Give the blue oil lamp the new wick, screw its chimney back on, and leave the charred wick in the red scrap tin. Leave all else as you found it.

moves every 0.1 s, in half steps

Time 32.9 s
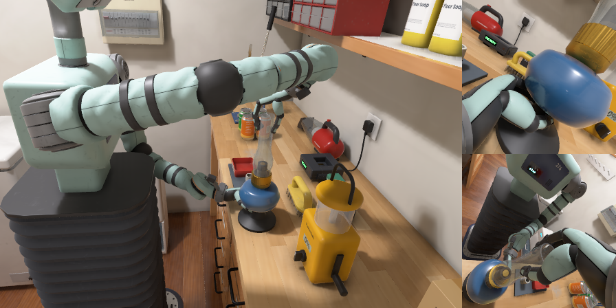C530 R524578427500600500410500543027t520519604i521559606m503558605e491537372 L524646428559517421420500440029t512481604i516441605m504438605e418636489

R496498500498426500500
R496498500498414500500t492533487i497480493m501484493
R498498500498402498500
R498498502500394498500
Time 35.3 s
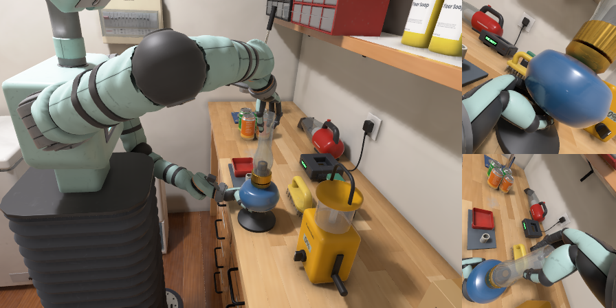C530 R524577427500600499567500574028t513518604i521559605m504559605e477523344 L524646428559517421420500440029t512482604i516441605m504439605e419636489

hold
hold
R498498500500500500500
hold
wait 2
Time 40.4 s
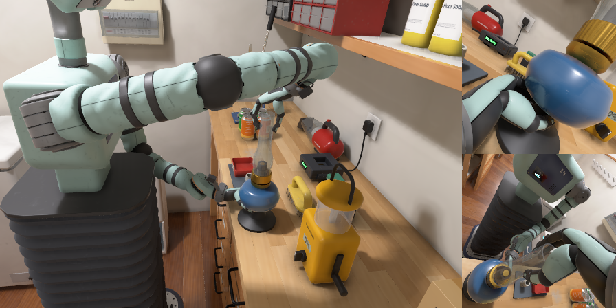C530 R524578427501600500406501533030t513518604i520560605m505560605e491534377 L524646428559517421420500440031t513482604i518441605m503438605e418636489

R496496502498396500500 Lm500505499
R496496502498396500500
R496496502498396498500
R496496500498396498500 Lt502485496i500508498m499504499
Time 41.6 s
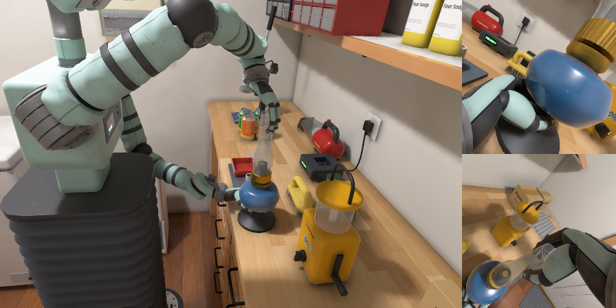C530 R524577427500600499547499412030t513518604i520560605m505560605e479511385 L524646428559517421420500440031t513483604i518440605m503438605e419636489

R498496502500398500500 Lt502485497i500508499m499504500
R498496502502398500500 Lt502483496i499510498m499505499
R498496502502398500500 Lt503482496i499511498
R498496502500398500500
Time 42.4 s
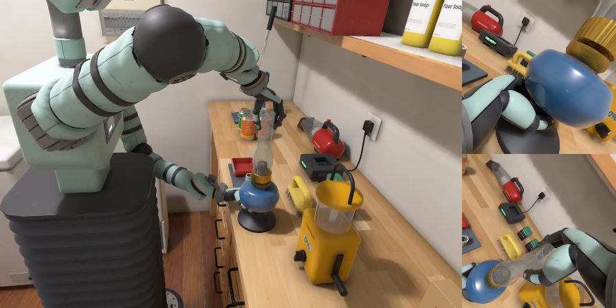C530 R524577427500600499588500547030t513518604i520560605m505560605e476518348 L524646428559517421420500440031t513482604i518441605m503438605e419636489

R498496502502426500500
R498496502502458500500 L498496502
hold
Rt501513497i499492498m500494498
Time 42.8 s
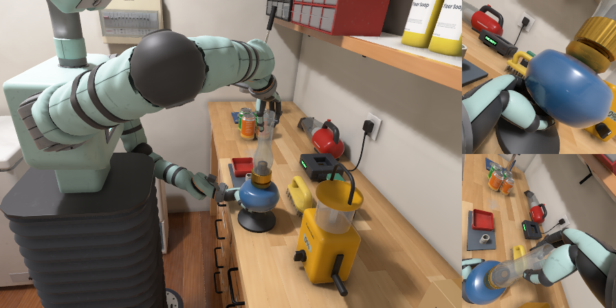C530 R524577427501600500567499575030t513518604i520560605m505560605e477523343 L524646428559517421420500440031t513482604i518441605m503438606e419636489

hold
Rt500511498i499494499m500495499
R496496502500500502500t500504500i500498500m500498500
R496496502498502504500t499500500i500501500m500501500
R496496504498508502500t500499500i500501500
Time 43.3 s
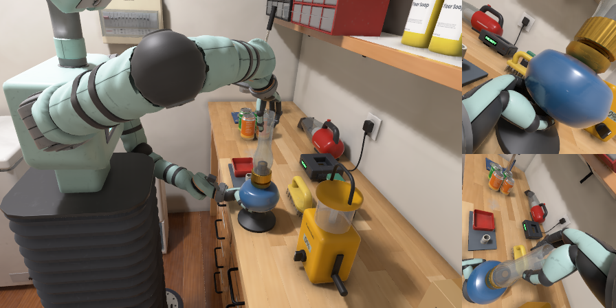C530 R524577427499600500567501574032t513516605i520561606m505561606e477523344 L524646428559517421420500440031t513482604i518441605m503438606e419636489

R496496504500516500500t500499500i500502500m500502500
R496496502500534500500t500498500i500502500m500502500
R496498502498556500500t500496500i500505500m500505500
R496498504498582500500t500497500i500504500
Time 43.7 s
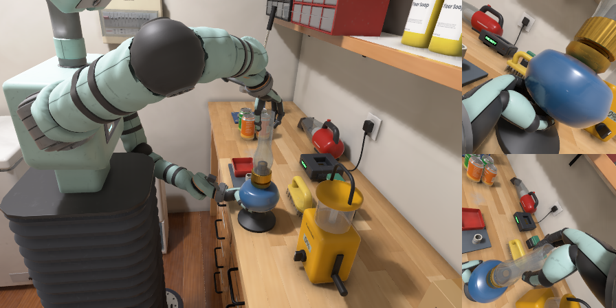C530 R523577427499600500584501554038t513514605i520564606m505564605e476519347 L524646428559517421420500440031t513482604i518441605m503438606e419636489

R496498504498602500500
R498496504498610498500
R500496502498612498500
R498496502496612498500
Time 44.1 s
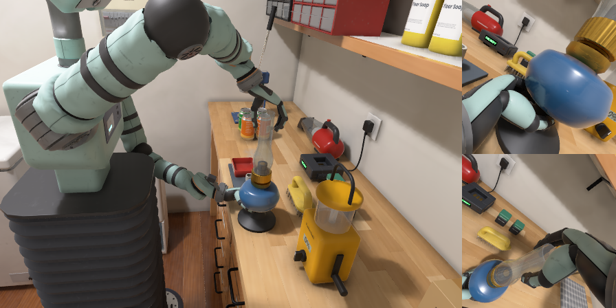C530 R524577427499600501597502477042t513512605i520567606m505567605e477511364 L524646428559517421420500440031t513482604i518441605m503438606e419636489

R496496502496612498500
R496496502498612500500
R496498502498612500500
R496498502496612500500
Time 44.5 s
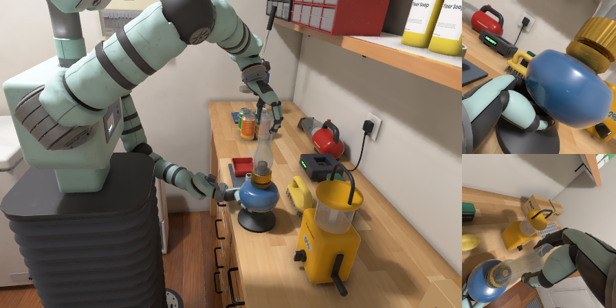C530 R524576427499600500547501411042t513512605i520567606m505567605e478511386 L524646428559517421420500440031t513483604i518441605m503438606e419636489

R496498502498612500500
R498498500498610500500
R498498500498610500500
R496498502498610500500
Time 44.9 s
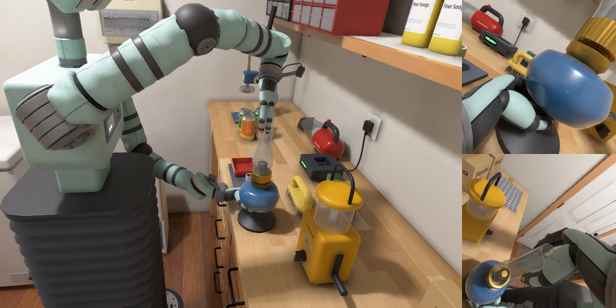C530 R524576427499600500463499407042t513512605i520567606m505567605e480519400 L524646428559517421420500440031t513483604i518441605m503438606e419636489

R496498500500608500500
R496498500500608498500
R496498500500606498500
R496498498500596500500e532532437
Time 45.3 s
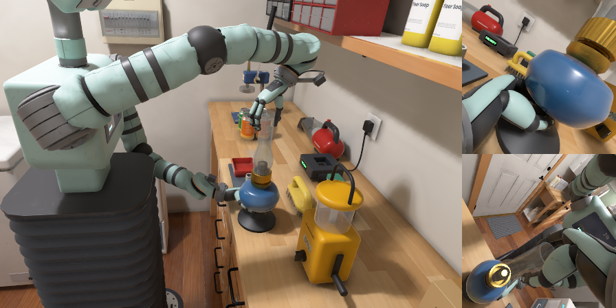C530 R524576428500600500407500464042t513512605i520567606m505567605e485528399 L524646428559517421420500440031t513483604i518441605m503438606e419636489

R496498496500578502500
R496498496500546500500
hold
R494496503502502500500
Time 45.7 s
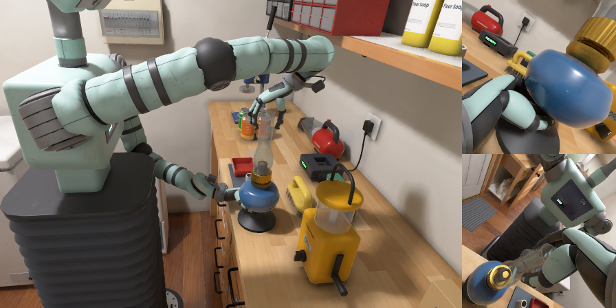C530 R524577427500600499400500502042t513512605i520567606m505567605e488531389 L524646428559517421420500440031t513483604i518441605m503438606e418636489

hold
hold
hold
hold
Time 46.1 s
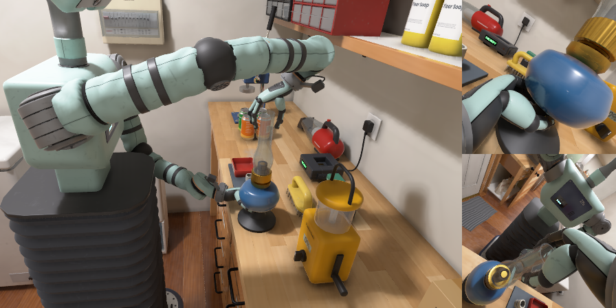C530 R524576427499600500400499502042t513512605i520567606m505567605e489531389 L524646428559517421420500440031t513483604i518441605m503438606e418636489

R496498500
R494500499
hold
hold
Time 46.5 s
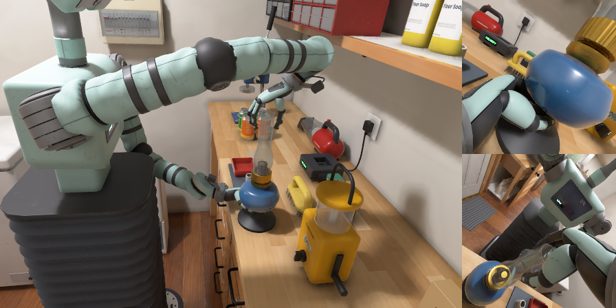C530 R523577427499600500400499502042t513512605i520567606m505567605e489531388 L524646428559517421420500440031t513483604i518441605m503438606e418636489

hold
R496496500500498498500t500506500i500495500m500495500
hold
R496498498t500506500i500494500m500495500
R496498498500498500500t500499500i500494500m500495500
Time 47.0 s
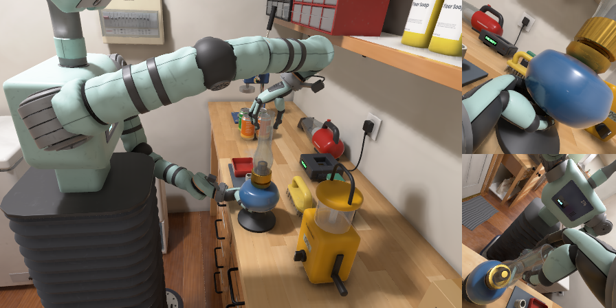C530 R524576427500600500400500501033t513516605i520562606m505562605e489530388 L524646428559517421420500440031t513483604i518441605m503438606e418636489

R496498500500494500500t500499500i500494500m500495500
R496498500500488500500t501504499i500498499m500498499 Li499509498m500505499
R496498500500474500500t501513498i499496499m500496499
R498498500498456500500t501519496i499493498m500494497
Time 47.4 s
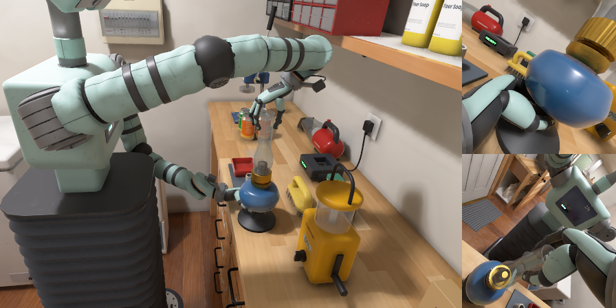C530 R523577427500600500401500490031t513516604i520559605m505560605e488530391 L524646428559517421420500440031t513482604i517441605m503438606e419636489

R496498502498428498500t501519495i499492498m500492497
R496496502500406498500t500519495i499491498m500491497
R494496499500398500500
R494496499500396500500
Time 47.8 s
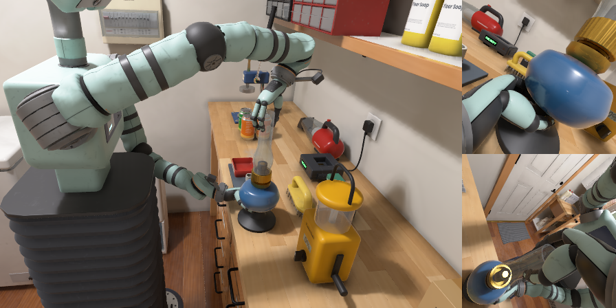C530 R524577427500600500426500432029t514517604i520559605m505560605e483524400 L524646428559517421420500440031t513483604i517441605m503438606e418636489

R496496500500394500500
R496496500500394500500
R494496499500396500500
R494496499500396500500e492466445
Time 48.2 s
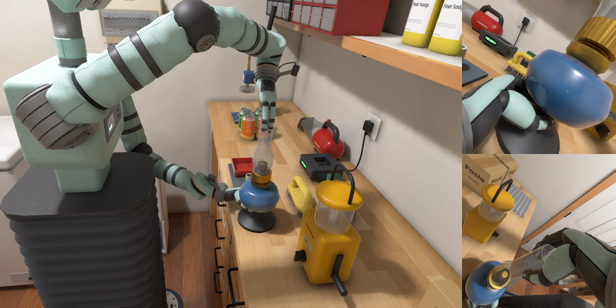C530 R524576427500600499497499400029t514517604i520559605m506560605e479514395 L524646428559517421420500440031t513483604i517441605m503438606e418636489

R496496500500396500500
R496496500502394500500
R494496499502396500500
R496496500502396500500t498518496
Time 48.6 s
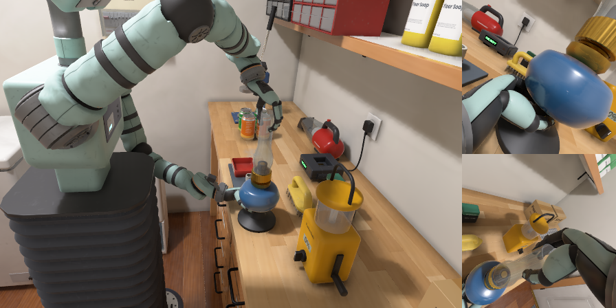C530 R524576427500600499569499428029t514517604i520559605m506560605e478509380 L524646428559517421420500440031t513483604i517441605m503438606e418635489

R496496500502394500500
R494496499502394502500
R494496499502396502500
R496496500504398500500
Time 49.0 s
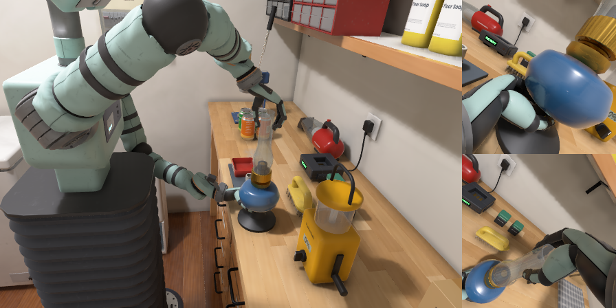C530 R524576427500600498600500499029t514518604i521560605m506560605e476511359 L524646428559517421420500440031t513483604i517441605m503438606e418635489

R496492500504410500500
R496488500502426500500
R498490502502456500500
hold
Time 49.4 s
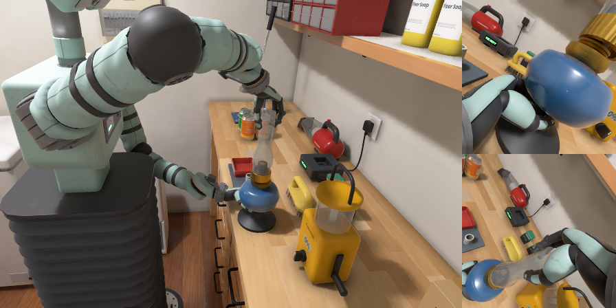C530 R524575426501600499587500550029t511518604i520558605m506560605e476517348 L524646428559517421420500440031t513482604i517441605m503438606e418635489

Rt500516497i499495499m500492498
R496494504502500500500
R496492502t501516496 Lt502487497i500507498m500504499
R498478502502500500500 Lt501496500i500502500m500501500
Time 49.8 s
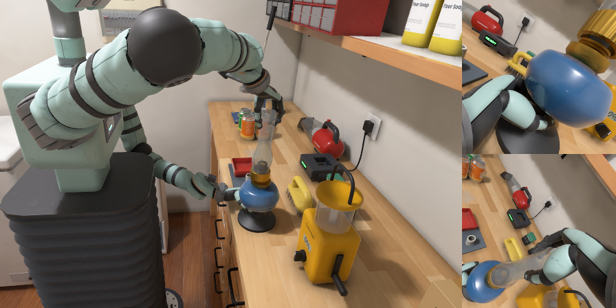C530 R523575427500600500586500551029t511518605i520558605m506561606e476517347 L524646428559517421420500440031t513482604i517440605m503438606e418635489

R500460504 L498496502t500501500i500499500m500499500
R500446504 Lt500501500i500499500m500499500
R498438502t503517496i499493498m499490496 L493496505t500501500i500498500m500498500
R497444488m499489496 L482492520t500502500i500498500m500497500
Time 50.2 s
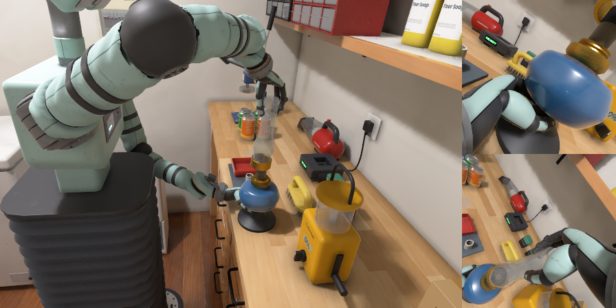C530 R524565427500600500586500551029t511518604i520558605m506561606e473514347 L523646428559517421420500440035t512485605i517438605m503436606e418636490

R497454473500500500500 L469488541t500506500i500494500m500495500
R495466457t502518495m500490497 L457486557t500507500i500492500m500494500
R496480445 L450480567502500500500e463504576
R497486441 L457462561507500505500e483494589
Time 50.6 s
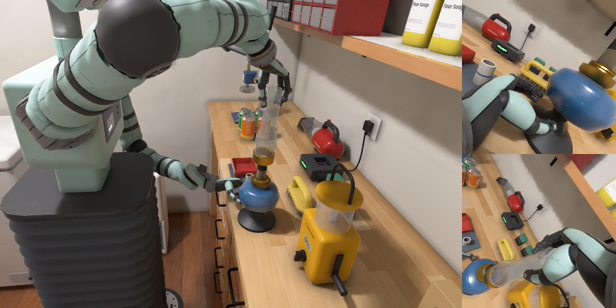C530 R524558418500600501586499551029t512518604i520558605m505561605e468514340 L515643439559518422420500440048t512491605i517431605m503430606e410637502

R497488443 L466446548513500510500e506486585
R498488449 L481434528520500516500e533480562
R499490460500500502500 L493428509526500519500e553482532
R499494478 L498424500528502519500e562484503
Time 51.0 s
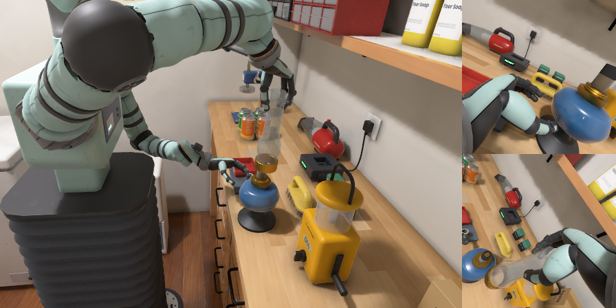C530 R524556407500600501586500551029t512518604i520558605m505561605e463516332 L510631446557535425420500439050t512492605i517430605m503429606e416633516

R497496494 L503422494528502521500e565488477
L512420483528500519500e579486449
L520420468526500517500e602472441
L527424459522500517500e617452447
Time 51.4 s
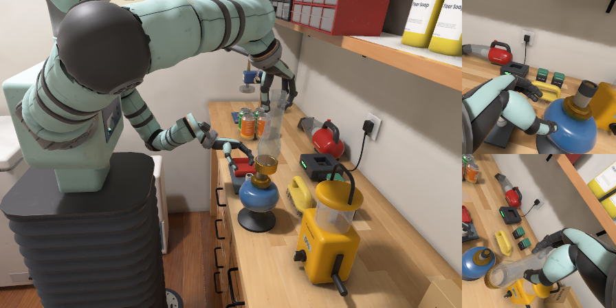C530 R524556406499600501586500551029t512518604i520558605m505561605e463516332 L512615443549557434420500440050t512492605i517430605m503429606e433630507

L531428455520500514500e613440451
L529440459519500512500e587446446
L522454470513500510500e558458452
L508472485507500505500e531474473
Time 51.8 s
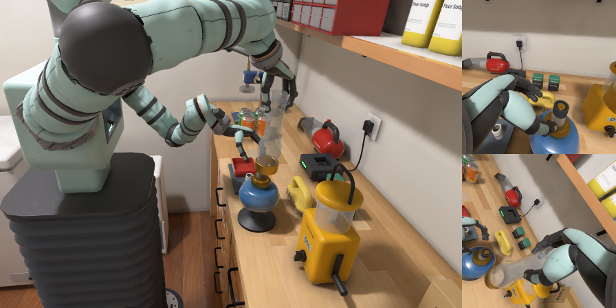C530 R524556406499600501586500551029t512518604i520558605m505561605e463516332 L519603434542570443420499440050t512492605i517430605m503429606e453618497

L498486498
hold
L498498504
hold
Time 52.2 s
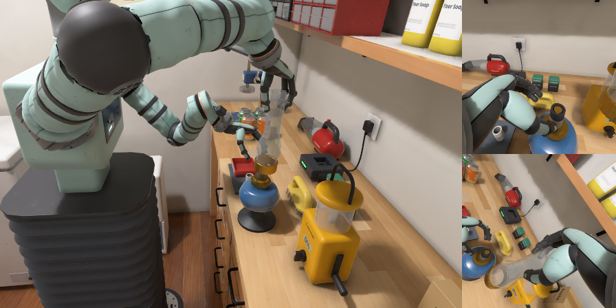C530 R524556406499600501586500551029t512518604i520558605m505561605e463516332 L519602434542571443420500440050t512492605i517430605m503429606e454617496

hold
R500496502
R500496504 L498498502
hold
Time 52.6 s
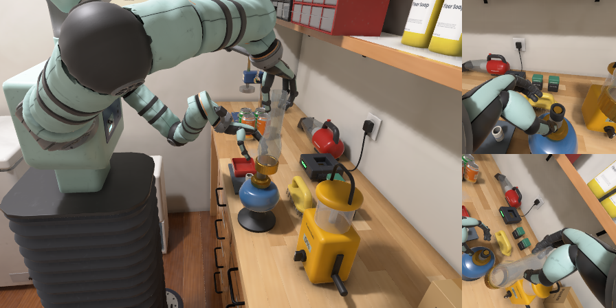C530 R524556406499600501586500551029t512518604i520558605m505561605e463516332 L519602433542571443420500440050t512492605i517430605m503429606e454617496

R498496504
hold
hold
L503508494t500494500i500505500m500505499
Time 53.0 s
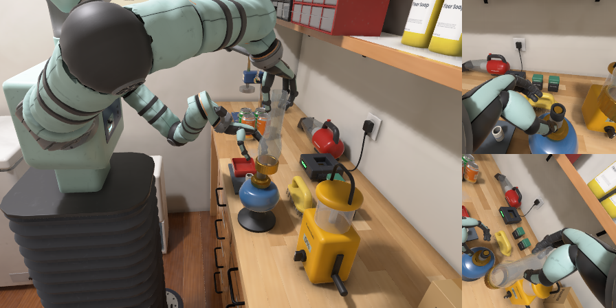C530 R524556406499600501586500551029t512518604i520558605m505561605e463516332 L520602433542571443420500440049t512492605i517430605m503429606e454617496

L508516487
L510520483t500494500i500505500m500505500
L512522481t500496500i500505500m500505500
L510518483t500496500i500505500m500505500
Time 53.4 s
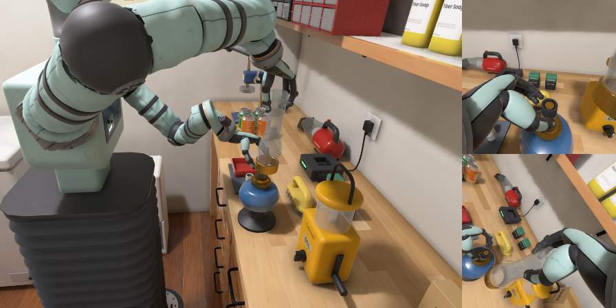C530 R524556406499600501586500551029t512518604i520558605m505561605e463516332 L523607429542571444420500440036t512485605i517437605m503436605e455617495

L505514489t500496500i500505500m500505500
L503506494t500496500i500505500m500505500
Lt500496500i500505500m500505500
Lt500495500i500505500m500505500
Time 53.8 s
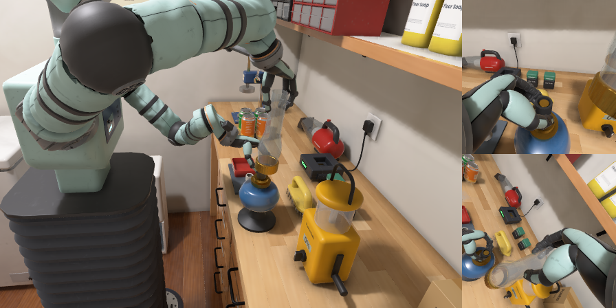C530 R524556406499600501586500551029t512518604i520558605m505561605e463516332 L524609428542571443420500440025t513480605i517443605m503442605e455616495

Lt500495500i500505500m500505500
Lt500500499i501500500m500503500
Lt500495498i500502499m500501499
Lt501490498i500505499m500501499
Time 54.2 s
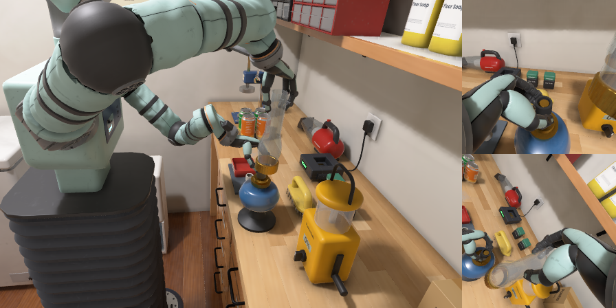C530 R524556406499600501586500551029t512518604i520558605m505561605e463516332 L524609428542571443420500440023t513480604i518444605m503444605e455616495

Li500505499
Lm500503499
L496496504t501493499m500503499
Lt500495499i499503499m500502499
